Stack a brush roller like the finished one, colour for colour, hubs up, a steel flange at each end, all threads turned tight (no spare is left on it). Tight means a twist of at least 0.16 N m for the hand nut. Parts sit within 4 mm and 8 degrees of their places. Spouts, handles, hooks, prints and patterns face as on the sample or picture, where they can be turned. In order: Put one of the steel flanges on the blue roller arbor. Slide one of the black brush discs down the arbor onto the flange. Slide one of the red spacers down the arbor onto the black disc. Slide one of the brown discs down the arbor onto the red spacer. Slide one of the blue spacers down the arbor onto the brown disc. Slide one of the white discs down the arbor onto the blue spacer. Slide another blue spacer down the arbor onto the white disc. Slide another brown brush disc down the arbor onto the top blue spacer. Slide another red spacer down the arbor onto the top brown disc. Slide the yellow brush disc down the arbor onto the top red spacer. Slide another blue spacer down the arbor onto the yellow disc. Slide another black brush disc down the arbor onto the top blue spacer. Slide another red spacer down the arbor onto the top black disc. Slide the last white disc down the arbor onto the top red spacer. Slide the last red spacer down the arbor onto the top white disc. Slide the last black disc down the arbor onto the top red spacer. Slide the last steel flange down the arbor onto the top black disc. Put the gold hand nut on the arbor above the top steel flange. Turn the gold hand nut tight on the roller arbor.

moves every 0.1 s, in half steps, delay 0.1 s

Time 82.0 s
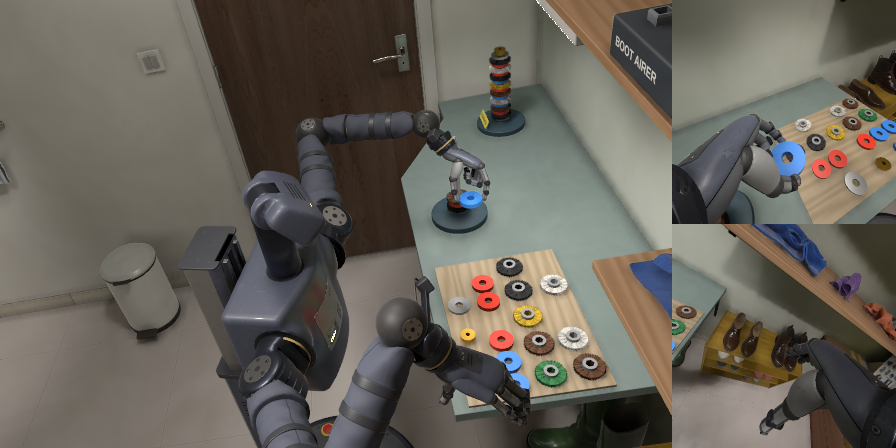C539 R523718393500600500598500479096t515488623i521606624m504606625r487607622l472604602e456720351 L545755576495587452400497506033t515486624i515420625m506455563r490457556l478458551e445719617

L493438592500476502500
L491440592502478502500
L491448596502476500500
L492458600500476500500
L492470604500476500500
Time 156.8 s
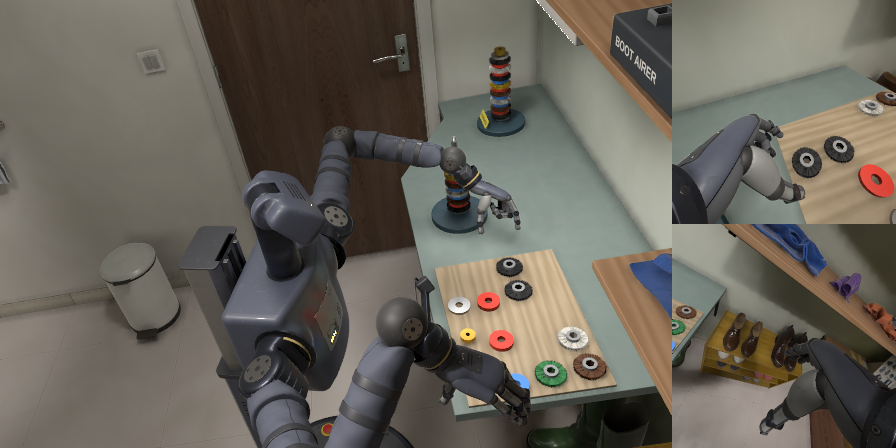C539 R523718393500600500598500479096t515488623i521606624m504606625r487607622l472604602e456720351 L563785572498587451400497497055t515501624i515405626m506456574r490460566l479461560e465731619

L516556457500508498500
L510536475
L503514490
L500502498500500500500
hold
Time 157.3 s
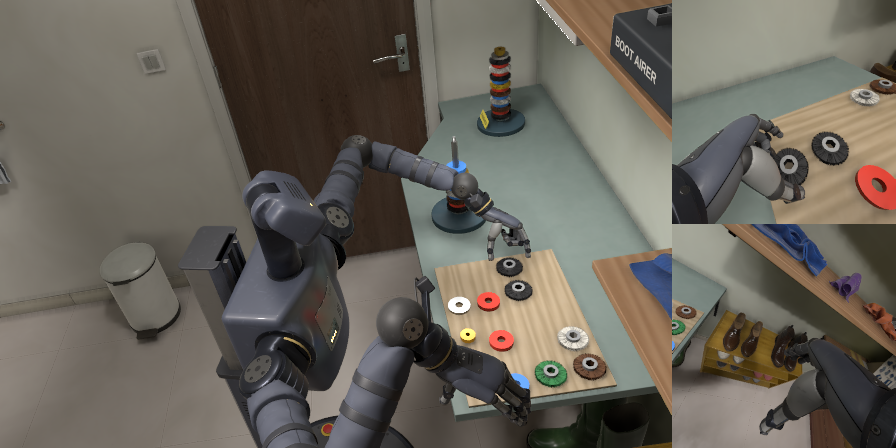C539 R523718393500600500598500479096t515488623i521606624m504606625r487607622l472604602e456720351 L567801561496587451400497504055t515501624i515405626m506456574r490460566l479461560e474739617

hold
L500518500
L498536500
L498542500
L500534502t500495500i500503500
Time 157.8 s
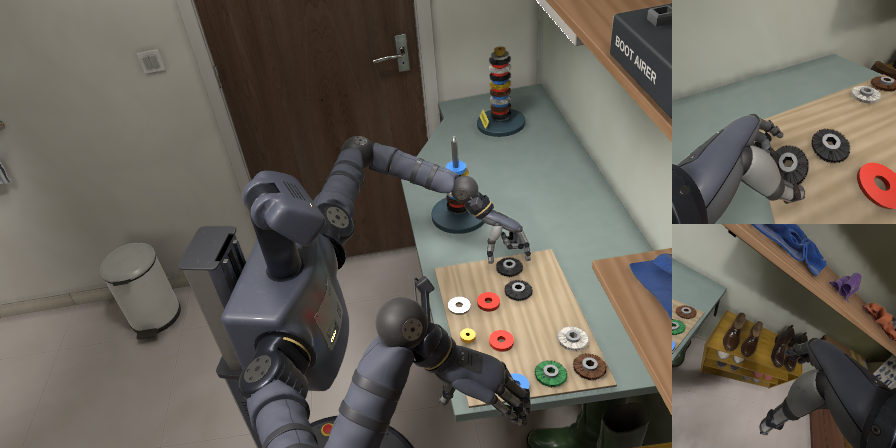C539 R523718393500600500598500479096t515488623i521606624m504606625r487607622l472604602e456720351 L567803561496587451400497504055t515501624i515405626m506456574r490460566l479461560e475740617

L500520500i500504500
L500508500t500495500
Lt500495500i500504500
Lt500495500i500504500
Lt500495500i500504500
